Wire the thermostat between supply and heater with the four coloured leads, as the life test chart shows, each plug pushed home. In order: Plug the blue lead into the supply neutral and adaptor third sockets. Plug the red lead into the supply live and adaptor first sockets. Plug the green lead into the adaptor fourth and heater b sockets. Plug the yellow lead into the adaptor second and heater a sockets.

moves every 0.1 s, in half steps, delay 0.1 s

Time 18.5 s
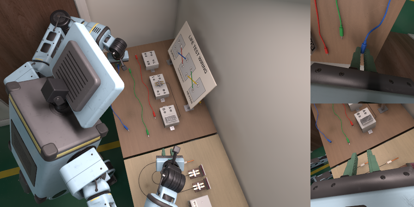C565 R526749311497574567600500503025e489721207 L455776442489597521403495475010e391712460

L494570507504496488500
L497546503502498495500
L498522501
hold
L500500500499500498500
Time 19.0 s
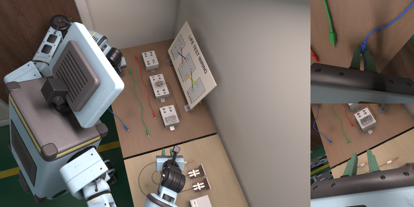C565 R525749311498574567600500503025e489721207 L454792444498597523404505471010e386721462

hold
hold
L500500500501500502516
hold
L500500500500500500500
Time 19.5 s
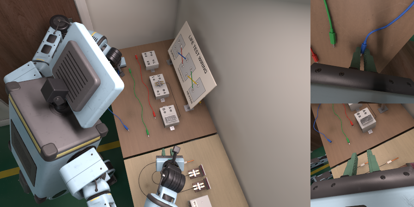C565 R525749311498574567600500503025e489721207 L453793444498597523404505471014e386721462

hold
R497500503497500499500 L500498500
R482506514490496496500 L502490499
R462512528477490492500 L500482500503500501500
R442518548464482486500 L500474500505500502500
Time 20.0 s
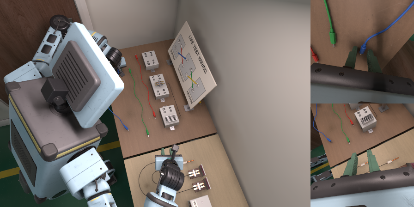C565 R524750312498576564600499505025e491721208 L454792444498597523404505471026e386721462

R429524559456478483500 L500470500505500502500
R430524557458480482500e625510617 L502470499508500503500
R435520552461482484500e612500638 L502472499513500505500
R436518550461482484500e600484656 L499476498516500507500
R435520552462480485500e580468670 L499484498516498507500
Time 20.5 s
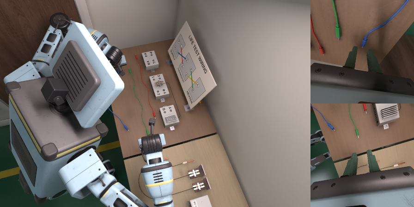C565 R506755326502595532596489525025e520723234 L454784444495595531404504472026e389717461

R433518553462480485500e555440678 L500494500518498508500
R433520553462480485500e526420680 L502498499521500509500
R436522550461480484500e501428683 L501498497521500509500
R438522549461482484500e480454685 L500496496518500508500
R436532550459480484500e461476684 L499500498518498508500e535490486
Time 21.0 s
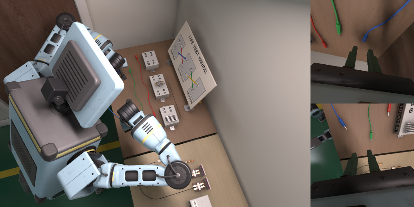C565 R488761339516599497588488546025e532707283 L454782443488588547404502472026e398714458

R439544546457478485500e437476675 L501498497518498508500e539480484
R449558538460480486500e425476649 L501498497516500507500e536478483
R462564528464482486500e430492619 L499500498513500505500
R475558519472484490500e443514588 L501500497510500504500e525486488
R484544513482488492500e458516560 L501500497508500503500e520482485
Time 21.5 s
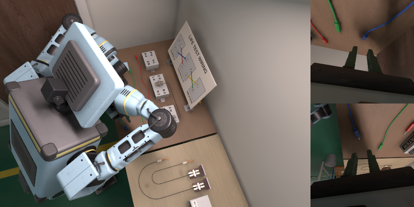C565 R474774350534587464576497564025e515702327 L454781443482578560404501471026e407710454

R493524505491494495500e477504529
hold
hold
hold
R500506500 L500504500490500497500
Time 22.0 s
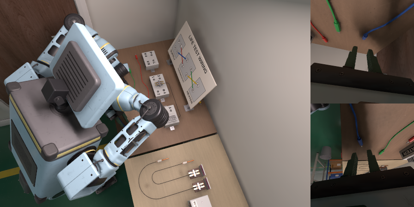C565 R472780352540582459573499569025e509703335 L454781443481576563404500471026e409708452

R501512497 L500508500481500495500
R503514497 L498510501473500492500
R504518494 L498512501468502489500
R502524495 L498518501468502491500e454508519
R503528497498498501500 L500524500474500493500
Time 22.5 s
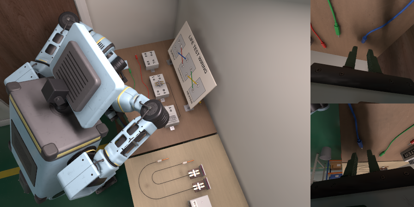C565 R472784351540582459573499569025e510705335 L454783443486587547404500471026e400710457

R502530499 L501528502485500495500
R500530500 L500530500
R500528500 L500528500
R499524498502500499475 L500524500500500500474
R500514500 L500514500
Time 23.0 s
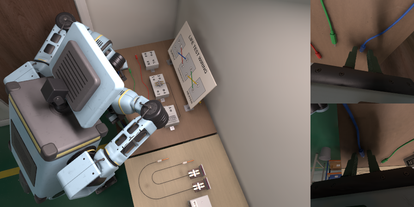C565 R473792351540582458572500569025e510710337 L454791442490593536404500472026e396714459

R503512501501500502500
hold
R505508502503502501500 L503496501
R505486502506504500500 L501478502497496497500
R506460504512510497500 L501456502495492493500
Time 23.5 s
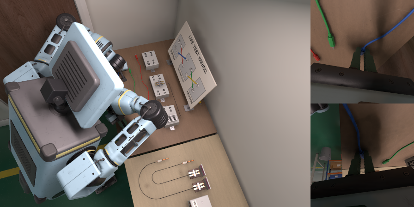C565 R472792350539582458572500569011e510711337 L454792442489593535404500472010e396715459

R502426506521518494500 L503432501491488489500
R505410511527524491500 L504420500488484486500
R512428530532532489500 L510436504484480481500
R521458546538536487500 L519462510482478477500e459490506
R524478555540538486500e498468484 L523482514481476475500
